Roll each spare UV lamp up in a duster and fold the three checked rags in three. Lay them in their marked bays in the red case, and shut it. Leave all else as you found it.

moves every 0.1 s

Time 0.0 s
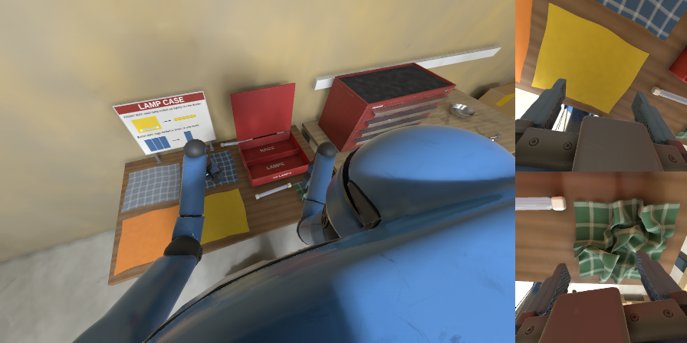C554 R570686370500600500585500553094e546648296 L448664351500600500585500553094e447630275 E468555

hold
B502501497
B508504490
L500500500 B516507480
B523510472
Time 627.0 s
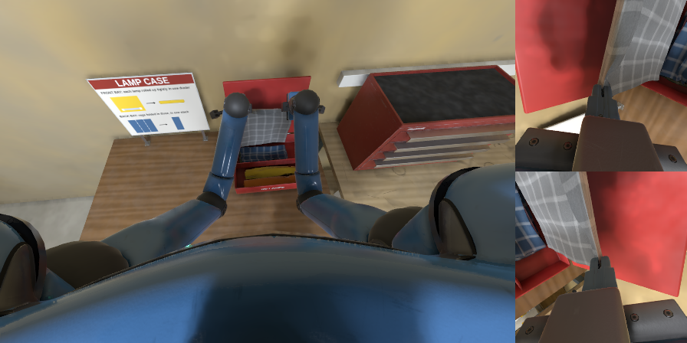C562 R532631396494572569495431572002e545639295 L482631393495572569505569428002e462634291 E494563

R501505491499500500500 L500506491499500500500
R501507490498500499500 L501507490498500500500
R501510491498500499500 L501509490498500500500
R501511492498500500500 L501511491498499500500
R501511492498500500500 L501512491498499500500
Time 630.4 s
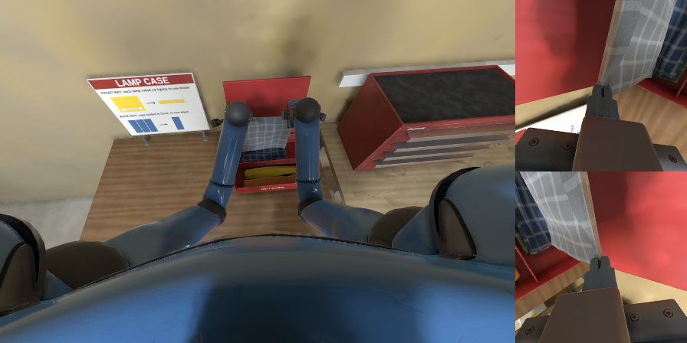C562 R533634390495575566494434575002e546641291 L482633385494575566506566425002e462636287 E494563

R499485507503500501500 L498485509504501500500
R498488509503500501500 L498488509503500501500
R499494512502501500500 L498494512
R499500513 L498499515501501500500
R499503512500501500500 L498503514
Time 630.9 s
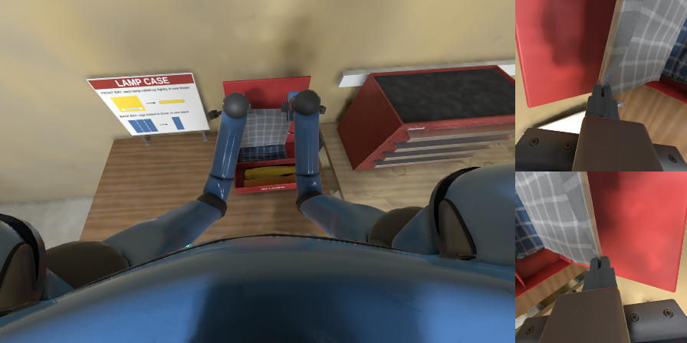C562 R532629395495572569495431572002e545639295 L481629392495572569505569428002e462634291 E494563

R499504510 L498505511
R500507506 L499507506
R500509502 L500509502
R500510500 L500510500
R501510499 L500510500
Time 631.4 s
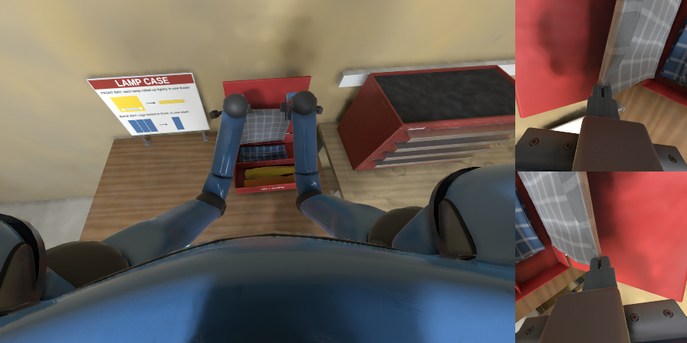C562 R531633399495572569496431572002e545639295 L481633395496572569504569428002e461634291 E494563

R501506500 L500507500
R500502500
hold
hold
hold
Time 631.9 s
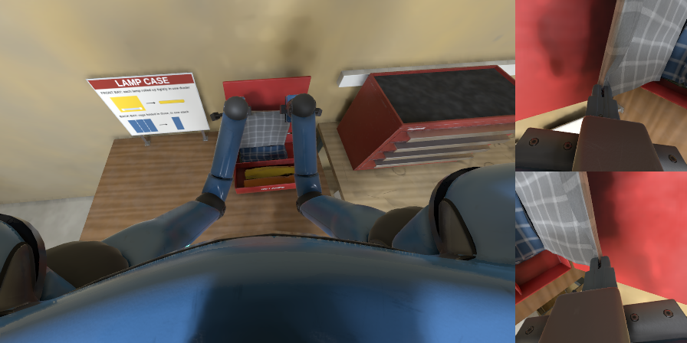C562 R532635398495572569496431572002e545640294 L481635395496572569504569428002e461634290 E494563

hold
hold
hold
hold
hold
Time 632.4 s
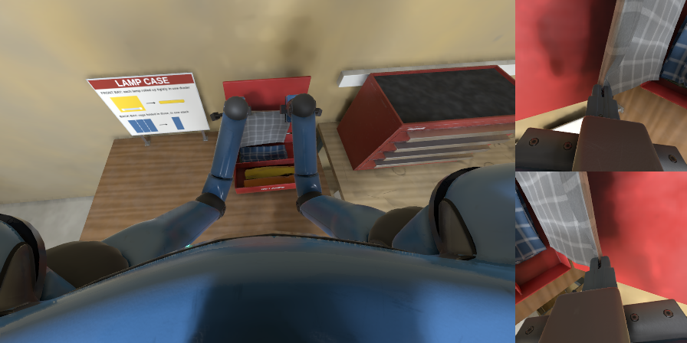C562 R531635398495572569496431572002e545640294 L481635395496572569504569428002e461634290 E494563

hold
hold
hold
hold
hold
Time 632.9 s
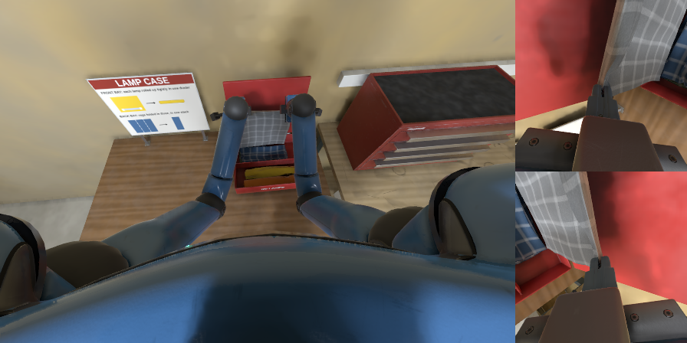C562 R531635398495572569496431572002e545640294 L481635395496572569504569428002e461634290 E494563

hold
hold
hold
hold
hold
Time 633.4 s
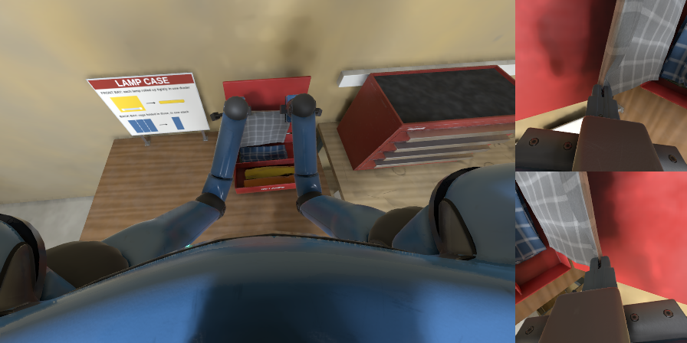C562 R531635398495572569496431572002e545640294 L481635395496572569504569428002e461634290 E494563

hold
hold
hold
hold
hold
L499500499
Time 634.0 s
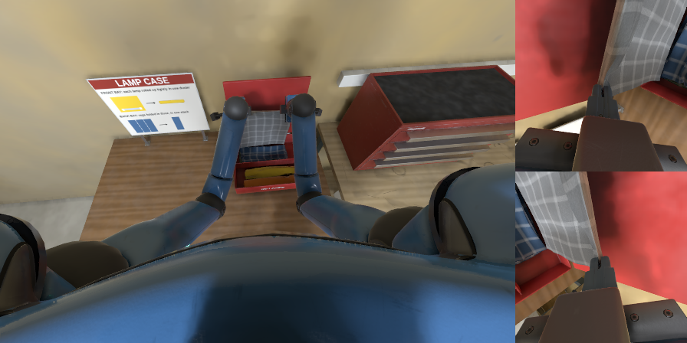C562 R531635398495572569496431572002e545640294 L481635395496572569504569428002e461634290 E494563

R501502499 L500501498
R501504497 L500503497499500500500
R501504495499500500500 L500504495
R501503494 L500503494
R501502493 L500502493499500500500
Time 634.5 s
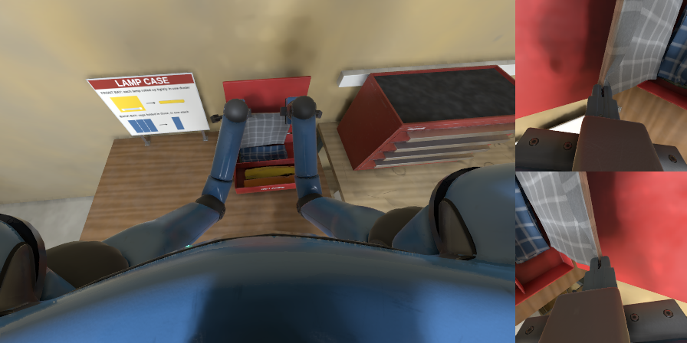C562 R532637397495573568496431573002e546641292 L481636393496573569504569428002e461635289 E494563

R501501492499500499500 L500501491
R501500491 L501501490
R501501490499500500500 L501501490499499501500
R501501490 L500501490
R502501491499500500500 L501501490499499500500
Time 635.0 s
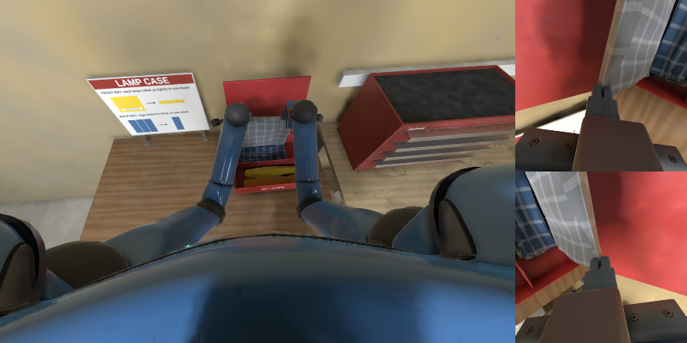C562 R532637392495574567495433574002e546642289 L482637388495574567505567426002e461637286 E494563

R502502492 L501502491498499500500
R501503492499500500500 L501503491
R501504493498499500500 L500504491498500500500
R501504493498499500500 L500504492
R501504494498500499500 L500504493498499500500
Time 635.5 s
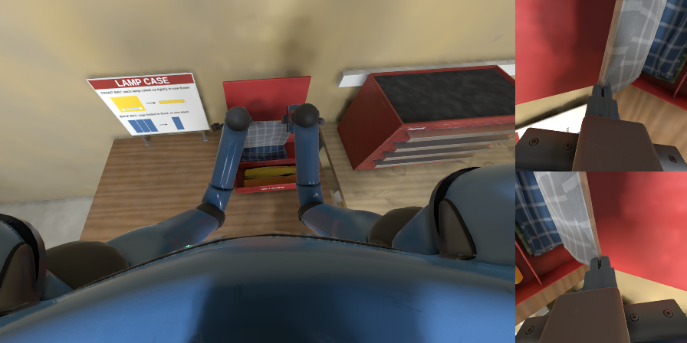C562 R533639388494576565495435576002e547643287 L482639383495576565505565424002e461638283 E494563

R501504495498500499500 L500505493
R501504495 L500504494498499500500
R501504496499499500500 L500504495
hold
R500500499
